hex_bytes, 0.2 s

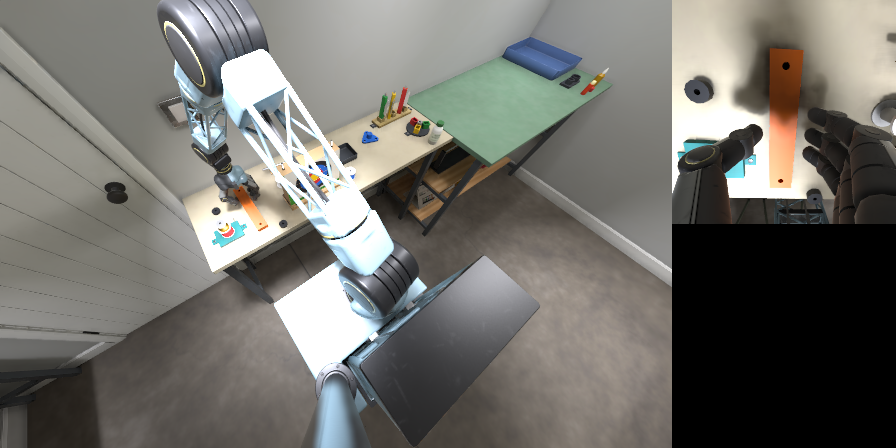R -408 797 591, 3 100 2, 81 -3 58, 56, tips 0 -41 176, 30 39 178, 0 39 178, -30 39 178. Base. Camera 864, 0 87 50, 100 0 0

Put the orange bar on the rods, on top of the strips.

7A7803831800800800A02800800800800800800800800800800800800800800800
